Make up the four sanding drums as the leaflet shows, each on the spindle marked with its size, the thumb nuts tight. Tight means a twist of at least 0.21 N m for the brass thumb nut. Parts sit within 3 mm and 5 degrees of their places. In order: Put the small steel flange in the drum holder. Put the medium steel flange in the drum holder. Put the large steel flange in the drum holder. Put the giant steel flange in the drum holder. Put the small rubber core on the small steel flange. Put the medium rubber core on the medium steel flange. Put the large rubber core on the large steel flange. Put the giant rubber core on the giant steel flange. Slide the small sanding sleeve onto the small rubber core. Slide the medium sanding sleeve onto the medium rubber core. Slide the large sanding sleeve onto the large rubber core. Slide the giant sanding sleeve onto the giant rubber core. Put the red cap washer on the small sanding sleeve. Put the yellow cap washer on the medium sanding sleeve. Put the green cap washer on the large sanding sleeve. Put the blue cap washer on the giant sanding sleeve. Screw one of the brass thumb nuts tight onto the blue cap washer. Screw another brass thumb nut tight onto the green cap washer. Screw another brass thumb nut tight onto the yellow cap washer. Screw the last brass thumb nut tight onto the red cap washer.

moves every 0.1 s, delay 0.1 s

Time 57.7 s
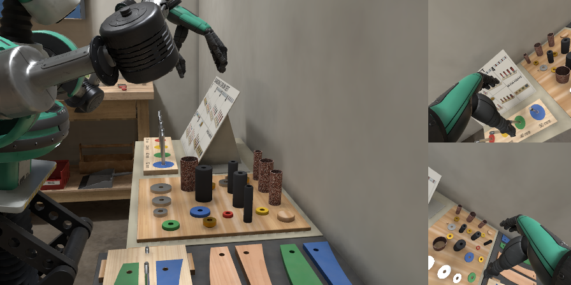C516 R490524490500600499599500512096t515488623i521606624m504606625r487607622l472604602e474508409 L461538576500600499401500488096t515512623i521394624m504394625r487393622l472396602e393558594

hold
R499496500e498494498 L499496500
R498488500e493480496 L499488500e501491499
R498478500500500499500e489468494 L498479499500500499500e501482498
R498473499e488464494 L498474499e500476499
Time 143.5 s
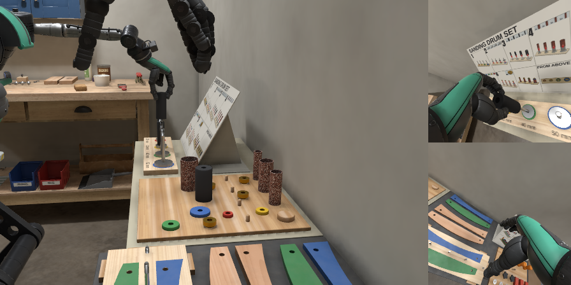C516 R483510358499600500599501512096t515488623i521606624m504606625r487607622l472604602e400508315 L457558596500600500426500433028t515475624i524432625m506431625r490457556l478458551e354504567

L499503497504500499500
L499504497
L499504498
L500504499500500499500
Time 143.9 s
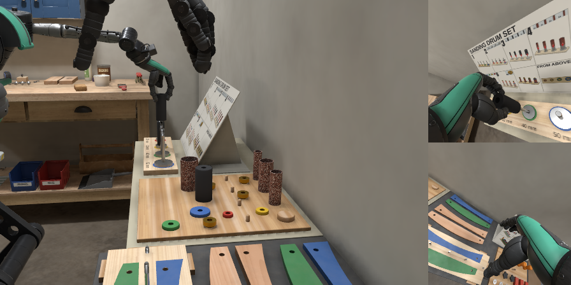C516 R483510358499600500599501512096t515488623i521606624m504606625r487607622l472604602e400508315 L457560595501600504426503433028t515475624i524432625m506431625r490457556l478458551e353503567

L500504500
L500504500
L499504500
hold
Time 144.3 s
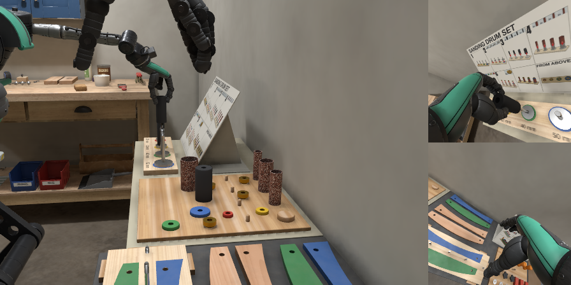C516 R483510358499600500599501512096t515488623i521606624m504606625r487607622l472604602e400508315 L457562595502600504426504433028t515475624i524432625m506431625r490457556l478458551e353503567

hold
hold
L500506500
L500514500
L500524500
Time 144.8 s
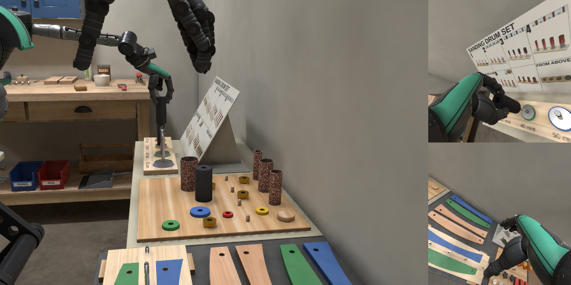C516 R483510358499600500599501512096t515488623i521606624m504606625r487607622l472604602e400508315 L457563595502600504426504433028t515475624i524432625m506431625r490457556l478458551e353503567

L500529500
L501533500
L500534500
L500533500
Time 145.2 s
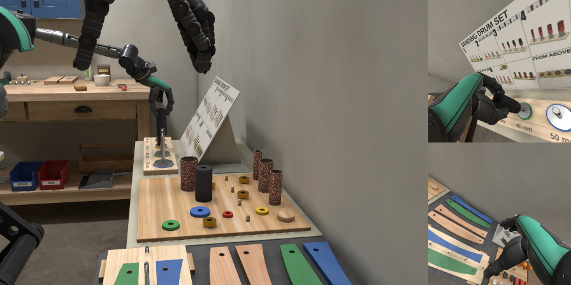C516 R483510358499600500599501512096t515488623i521606624m504606625r487607622l472604602e400508315 L457573595502600504426504433028t515475624i524432625m506431625r490457556l478458551e355505568

L500530500501500500500
L500523499
L500516500t500487497i499506499m500506498
L500508500t500496499i500502499m500502499
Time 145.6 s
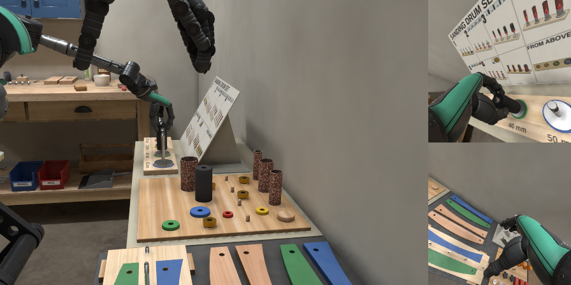C516 R483510358499600500599501512096t515488623i521606624m504606625r487607622l472604602e400508315 L457587595501600504426504433028t515475624i524433625m506431625r490457556l478458551e358508569

L500503500t500501500i500499500m500499500
Lm500499500
Lt501501500i500498500m500498500
Lt500502500i500497500m500498500
Lt500506500i500494500m500494500r500501501l500501501
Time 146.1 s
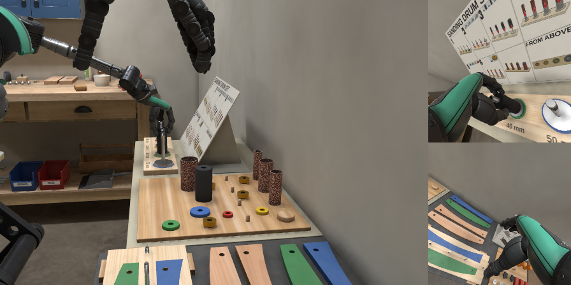C516 R483510357499600500599501512096t515488623i521606624m504606625r487607622l472604602e400508315 L457589595501600504426504433033t515478625i524431625m506429625r490457556l478458551e359509569

Lt500507500i500493500m500494500r500503503
Lt500505500r500502506l500501504
Lr500501504l501501503
L500494500t500502500i500497500m500497500r500500503l501501506
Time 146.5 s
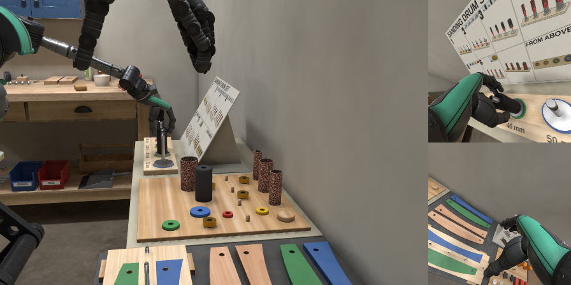C516 R483510358499600500599501512096t515488623i521606624m504606625r487607622l472604602e400508315 L457589595501600504426504433045t515484625i524423625m506423625r490460560l478460553e359509569

L500483499t500506500i500493500m500494500r500500502
L502471495i500494500m500494500r500500502l500501504
L505463486499501500500r500500502l500500502
L511464475499502500500r500500502
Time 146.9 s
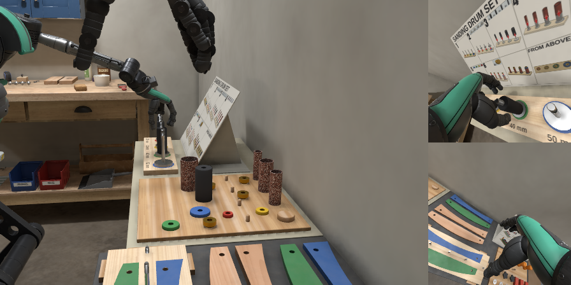C516 R483510358499600500599501512096t515488623i521606624m504606625r487607622l472604602e400508315 L457583595501600505426504433055t515488625i524418625m506418625r490460563l479461558e357507568

L516474463r500500502
L520486454500502501500r500500502
L522496451499503501500
L522502450
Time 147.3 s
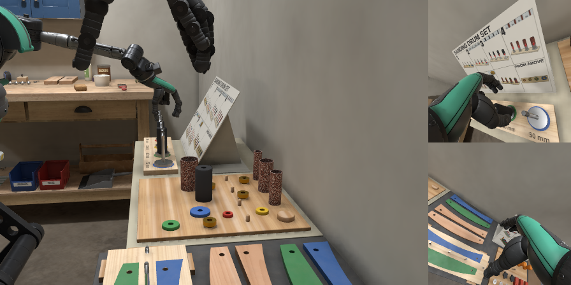C516 R483510357499600500599501512096t515488623i521606624m504606625r487607622l472604602e400508315 L464572578501600504424503435058t515490625i524417625m506417625r490460565l478461559e359508569

L521505450499502500500
L521507450500503500500
L521508451500503500500
L522508450499503500500
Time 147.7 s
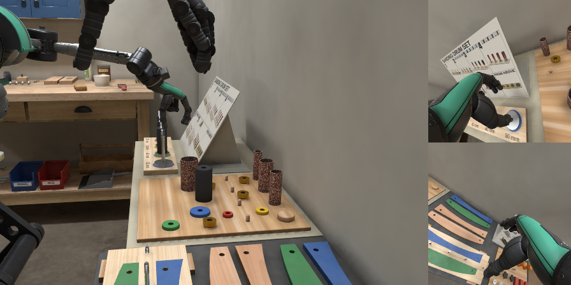C516 R483510358499600500599501512096t515488623i521606624m504606625r487607622l472604602e400508315 L472574558501600503422502437058t515490625i524417625m506417625r490460566l479461559e370516570

L522508450499503500500e537523493
L521508451
L521508451500502500500
L521508450499503501500
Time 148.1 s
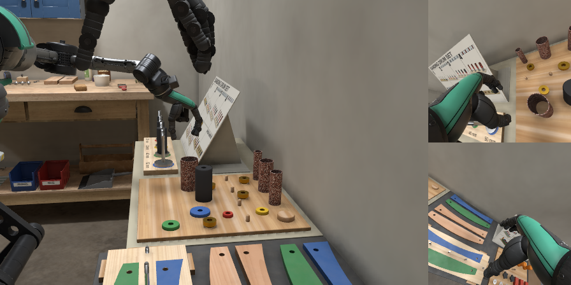C516 R483510358499600500599501512096t515488623i521606624m504606625r487607622l472604602e400508315 L481578537501600502420502440058t515490625i524417625m506417625r490460566l479461559e385526567

L521508450499503500500
L521509452
L520509453500502500500e536516476
L518509458e532512477
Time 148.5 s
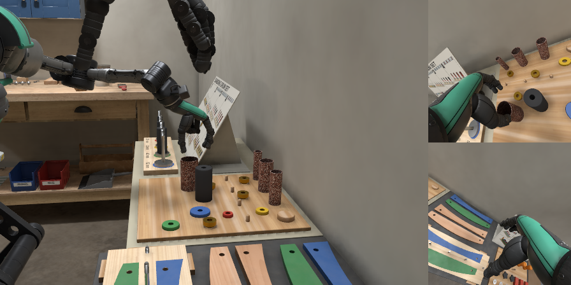C516 R483510358499600499599501512096t515488623i521606624m504606625r487607622l472604602e400508315 L490582517500600500418500442058t515490625i524417625m506417625r490460566l479461559e401536559

L514509467e524509480
L509508479
L504504490
hold
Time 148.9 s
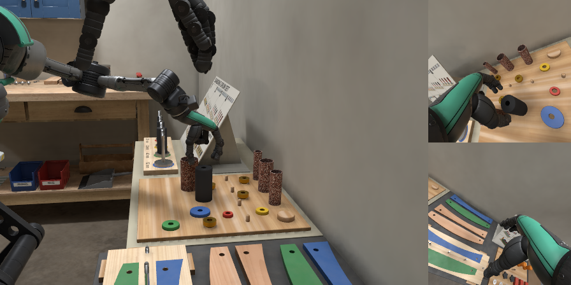C516 R483510357499600500599501512096t515488623i521606624m504606625r487607622l472604602e400508315 L495585505499600500418500443058t515490625i524417625m506417625r490460566l479461559e412540550

hold
hold
L500510500500501500500t500499500i500501500
L501519500t501495500i500503500m500502500r500500499
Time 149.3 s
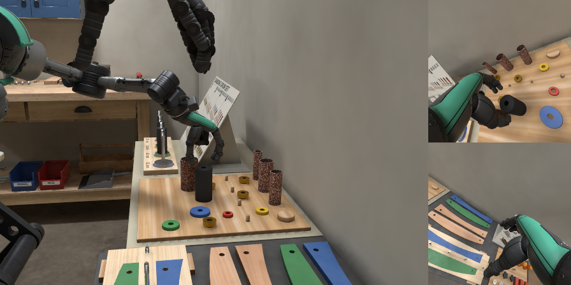C516 R483510358499600500599501512096t515488623i521606624m504606625r487607622l472604602e400508315 L495586505500600500418500443058t515490625i524417625m506417625r490460566l479461559e412540550

L500521501t500498500r500500501
L500516501t500496500i500505500m500505500
L500510500t500496500i500505500m500505500r500500501
L500505499i500505500m500505500
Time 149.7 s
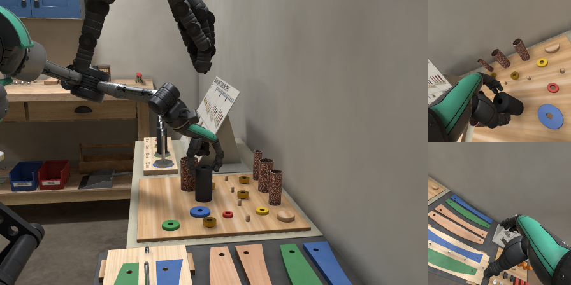C516 R483510358499600500599501512096t515488623i521606624m504606625r487607622l472604602e400508315 L495593505499600500417500444051t515486625i524421625m506420625r490460566l479461559e411543549

L500502500t500496500i500505500m500505500
Lt500501500i500505500m500505500
L500501500i500505500m500505500
Li500505500m500505500
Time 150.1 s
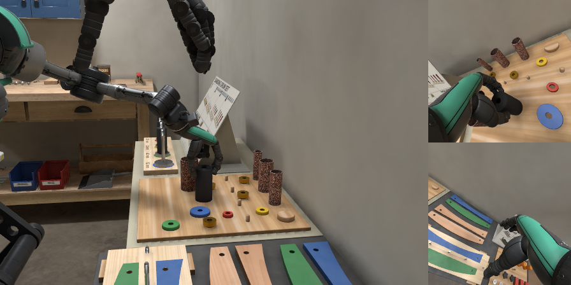C516 R483510357499600500599501512096t515488623i521606624m504606625r487607622l472604602e400508315 L495594505500600500417500444043t515485625i524427625m506426625r490460567l479461559e411543549

Li499500500m500505500
Lt500499500i500501500m501500500
Lt501491499i500503499m500501499r500500499
Lt501484497i500507498m500504498r500500497l500500497
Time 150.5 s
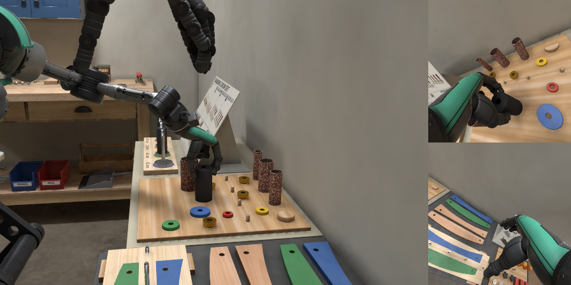C516 R483510358499600500599501512096t515488623i521606624m504606625r487607622l472604602e400508315 L495595505500600500417500444042t515486625i524429625m507429625r490460567l479461559e411543549

Lt501484497i499508498m499507498l501500497
Lt501486498r500500497
Lt501489499i499508499r500500497l501499498
Lr500500497l500500498
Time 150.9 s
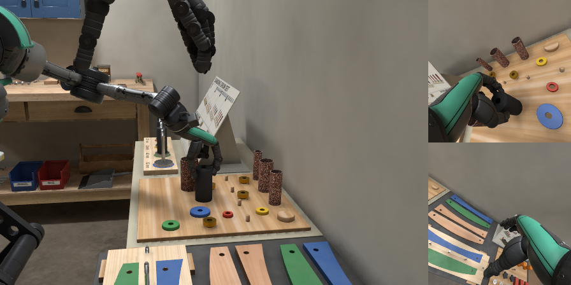C516 R483510358499600500599501512096t515488623i521606624m504606625r487607622l472604602e400508315 L495595505500600500417500444039t515483624i524429625m506429625r490460563l479461556e411543549

Lr500500497l500500498
L500499500t501487499m500505499r500500497l500500498
L500498500
L500496500t501487498r500499497l500499498
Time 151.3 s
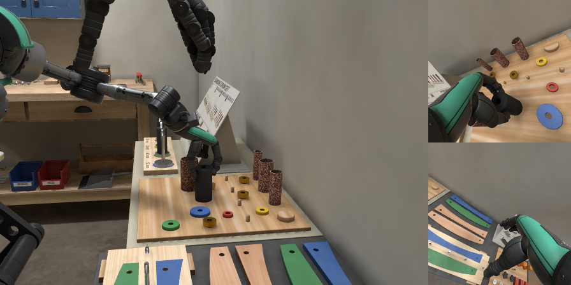C516 R483510358499600500599501512096t515488623i521606624m504606625r487607622l472604602e400508315 L495595505500600500417500444039t515484625i524430625m506430625r490460560l479460554e411543549

L500493500
L499490500
L499487500r499499499l500499499
L500483501t501486498m500506498
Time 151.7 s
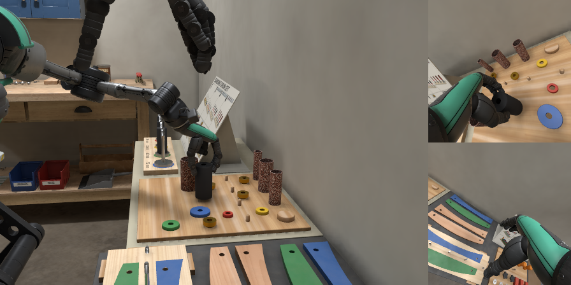C516 R483510358499600500599501512096t515488623i521606624m504606625r487607622l472604602e400508315 L495592505500600500417500444039t515483625i524430626m506430625r491459557l479459552e411543549

L500476501t501485498i499508498m500507498r499499499l500499499
L499469501t502483497i499509498r500498499
L496460504t502482497i499510498m500508498e501484507
L492452509e498480511
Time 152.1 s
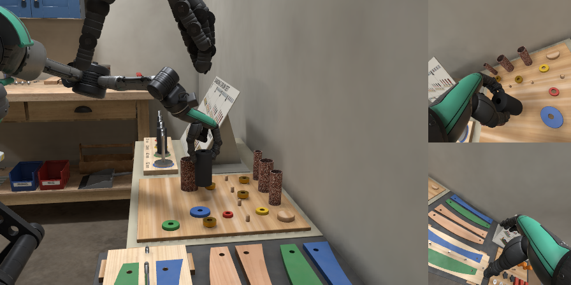C516 R483510358499600500599501512096t515488623i521606624m504606625r487607622l472604602e400508315 L495582505500600500417500444038t515483625i524430625m506430625r490458556l478458551e412540550

L483453518e487479518
L475461527
L468473536
L465484541499501501500
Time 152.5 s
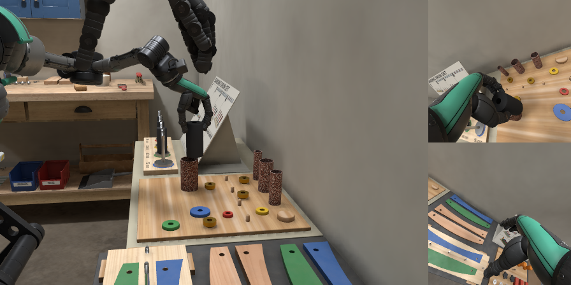C516 R483510357499600500599501512096t515488623i521606624m504606625r487607622l472604602e400509315 L488564514500600500417501444038t515483625i524430626m506430625r490457556l478458551e407532556

L465492545
L467494547
L470495549500501501500
L473495550
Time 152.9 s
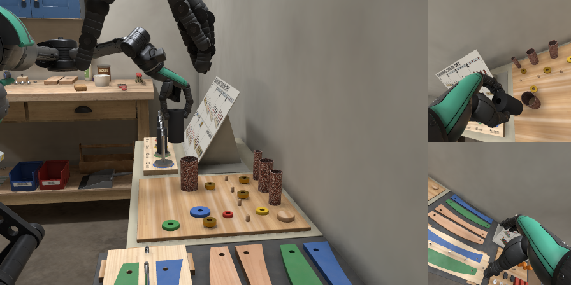C516 R483510358499600500599501512096t515488623i521606624m504606625r487607622l472604602e400509315 L475561530500600500417500445038t515483625i524430626m506430625r490457556l478458551e386524567

L478495552
L481494553
L484495554499501500500
L486497551
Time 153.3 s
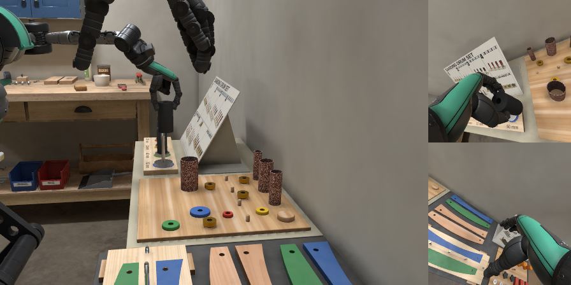C516 R483510358499600500599501512096t515488623i521606624m504606625r487607622l472604602e400509315 L465558554500600500416500446038t515483625i524430626m506430625r490457556l478458551e365511569

L489500542
L491502531e485495497
L495502517e493498498
Le499499499
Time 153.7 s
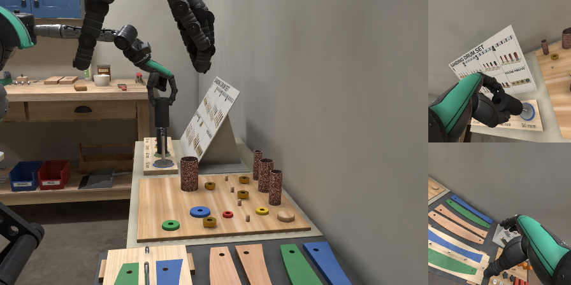C516 R483510358499600500599501512096t515488623i521606624m504606625r487607622l472604602e400509315 L461559570500600499415500447038t515483625i524430626m506430625r490457556l478458551e355505568

L500500500
hold
hold
hold
L500501500501500500500
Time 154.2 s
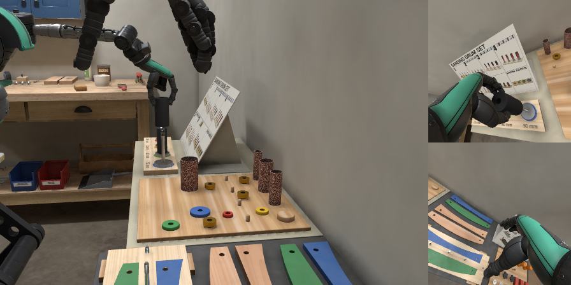C516 R483510358499600500599501512096t515488623i521606624m504606625r487607622l472604602e401509315 L461559570500600500415500447038t515483625i524430626m506430625r490457556l478458551e355505567

L501503500
L501504500501500500500
L501504500
L500503500
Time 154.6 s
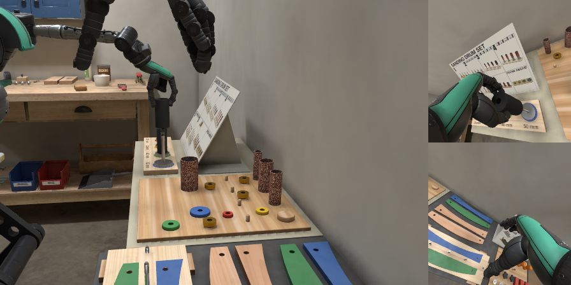C516 R483510358499600500599501512096t515488623i521606624m504606625r487607622l472604602e401509315 L461560570500600501415500447038t515483625i524430626m506430625r490457556l478458551e355505568

L500503500
L500503500
L500503499
L500503500
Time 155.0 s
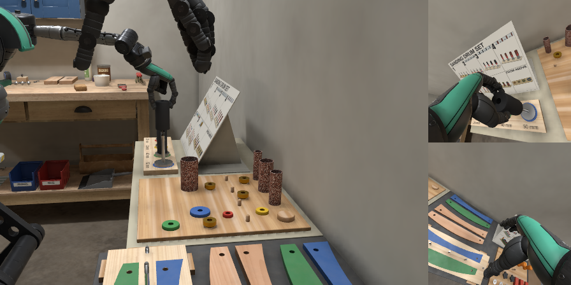C516 R483510358499600500599501512096t515488623i521606624m504606625r487607622l472604602e401509315 L461562570500600501415501447038t515483625i524430626m506430625r490457556l478458551e355505568

hold
hold
hold
L500506499
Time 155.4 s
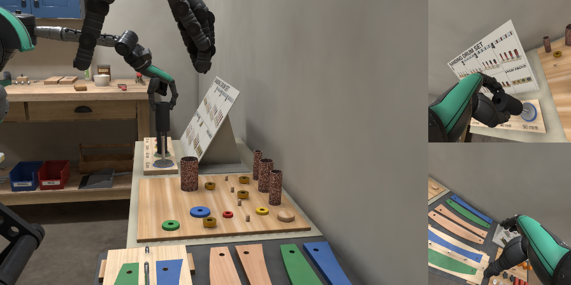C516 R483510358499600500599501512096t515488623i521606624m504606625r487607622l472604602e401509315 L461563570500600501415501447038t515483625i524430626m506430625r490457556l478458551e355505568

L500514499
L500523500
L500528500
L499533500
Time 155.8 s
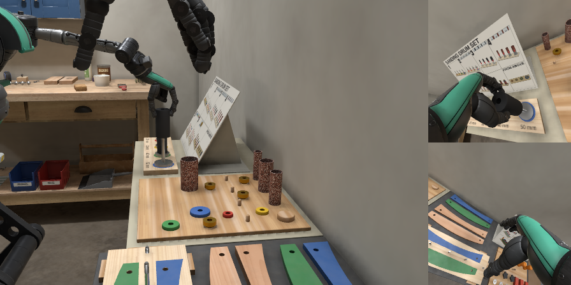C516 R483510358499600500599501512096t515488623i521606624m504606625r487607622l472604602e401509315 L461569570500600501415500447038t515483625i524430626m506430625r490457556l478458551e356506568

L500534500
L500533500
L500529500
L500523500
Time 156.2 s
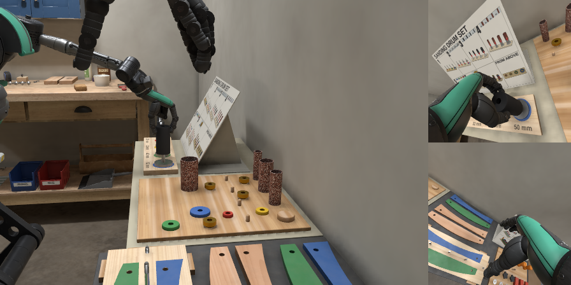C516 R483510358499600500599501512096t515488623i521606624m504606625r487607622l472604602e401509315 L461583570500600501415500447038t515483625i524430626m506430625r490457556l478458551e359508569

L500516500t500486498i498507498m500506498
L500508500t500495499i499502499m500502499
L500503500t500501500i500499500m500499500
Lt500501500i501499500m500499500
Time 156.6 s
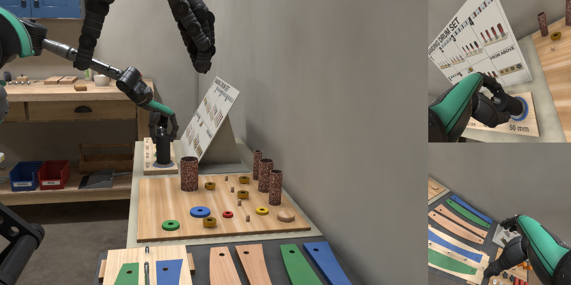C516 R483510358499600500599501512096t515488623i521606624m504606625r487607622l472604602e401509315 L461589570500600501415500447040t515485624i524430625m506430625r490457556l478458551e361510569

Lt500501500i501498500m500498500
Lt500502500i500497500m500497500
Lt500505500i500493500m500493500r500501501l500501501
Lt500507500i500490500m500490500r500500503l500500503
Lt500504500i500492500r500501504l500501504
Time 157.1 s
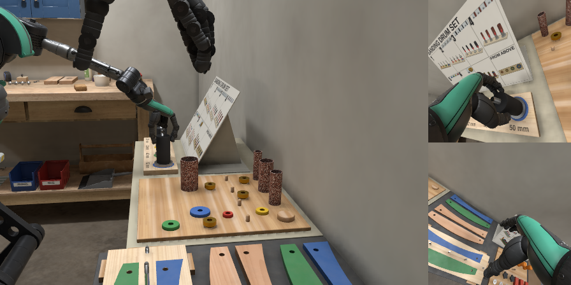C516 R483510358499600500599501512096t515488623i521606624m504606625r487607622l472604602e401509315 L461590570500600501416501447045t515487625i524427625m506427625r490457556l478458551e361510569

Lt500499500r500502507l501503504
L501493498i499499500l501502505
L503481495r500501504l500500503
L510474485m500501500r500500503l500500503
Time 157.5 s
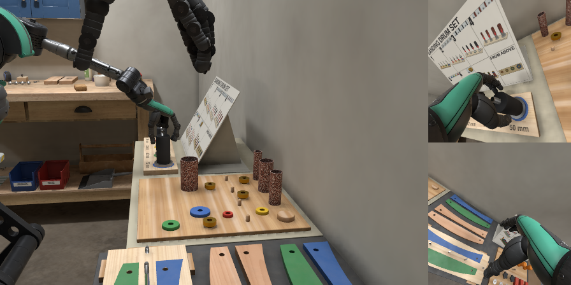C516 R483510358499600500599501512096t515488623i521606624m504606625r487607622l472604602e401509315 L461589570500600501416500446058t515491625i524418626m506418626r490459562l478460555e361510569

L521475471t500494500i500503500m500503500r500500501
L530481460500499500500t500498500i500502500r500500501
L536487456t500495500i500505500m500505500r500500501
L540493458500498500500t500496500i500505500m500505500e548530496
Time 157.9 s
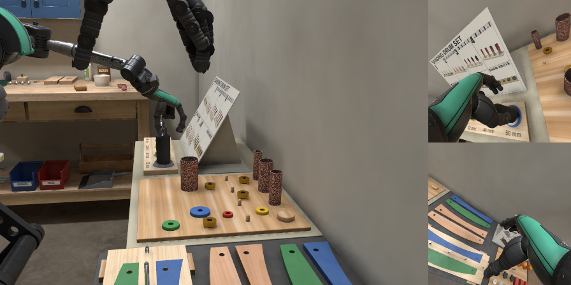C516 R483510357499600500599501512096t515488623i521606624m504606625r487607622l472604602e401509315 L469579560500600501416501446051t515486625i524420626m506420626r490460565l478461559e367515570

L546494464i500505500m500505500
L552493472t500496500i500505500m500504500
L555495481500499500500t500498500i500502500m500501500
L558494489t500492499i500504499m500504499r500500498l501500499
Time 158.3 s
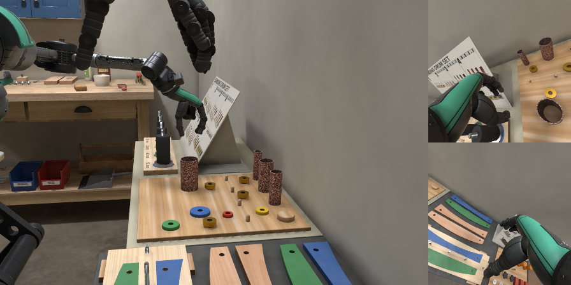C516 R483510358499600499599501512096t515488623i521606624m504606625r487607622l472604602e400508315 L487577545500600500417500444041t515482625i523425626m506426626r490460566l478461559e388527566

L559495496501498499500t500499500i500501500m500501500r499500500l501500500
L559496501501498499500t500494499i500503499m500503499r500500499
L559497504t500502500i500499500m500499500r500500501l500500501
L558502506500499499500e546496462
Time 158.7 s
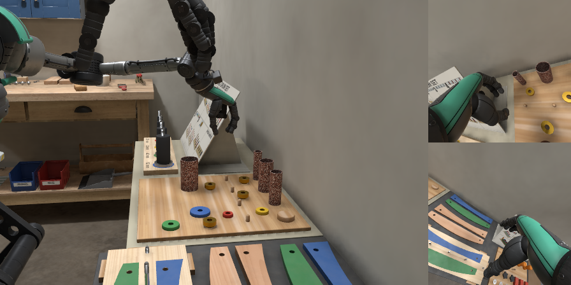C516 R483510358499600499599501512096t515488623i521606624m504606625r487607622l472604602e400508315 L511575542499600500418499442034t515478624i523428625m506428625r490460566l479461559e409533555

L555511506e544494457
L543519505501499498500e534497461
L524526503
L509523504
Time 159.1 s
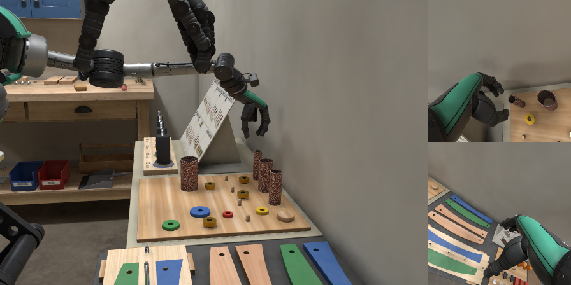C516 R483510358499600499599501512096t515488623i521606624m504606625r487607622l472604602e400508315 L531578543498600499419498442036t515479624i524427625m506427625r490460566l479461560e428531537

L502513504
hold
hold
hold
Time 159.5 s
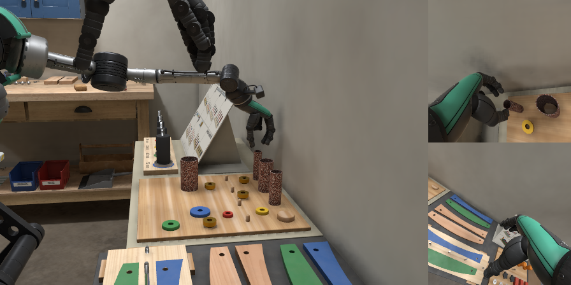C516 R483510358499600500599501512096t515488623i521606624m504606625r487607622l472604602e400509315 L535586544500600500419500441037t515479624i523427625m506427625r490460566l479461560e429532534

L499506499
L499512498t500495500i500501500m500502500r500500499l500500499
L499517499t500498500r500501500l501500500
L500518500i500500501m500501500r500501500
